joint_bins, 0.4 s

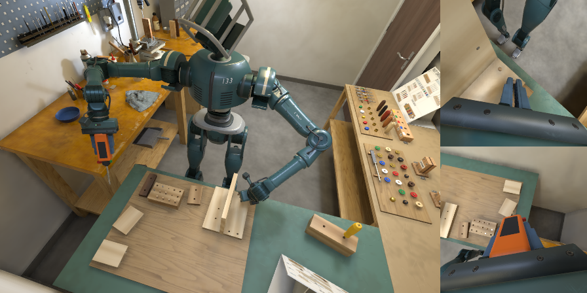R joints 96 72 -83 112 -95 76 14, 493 -314 344, 44 13 -89, 43 -90 8, 42. L joints 70 54 -105 95 -80 70 -115, 352 249 44, -37 -20 -91, -49 87 1, 6. Torso joints 481. Base. Camera 908 212 978, -66 -13 -74, -25 97 5

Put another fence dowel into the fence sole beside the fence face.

128 128 128 128 128 128 128 74 128 128 128 129 128 128 128 47 128 128 128 128
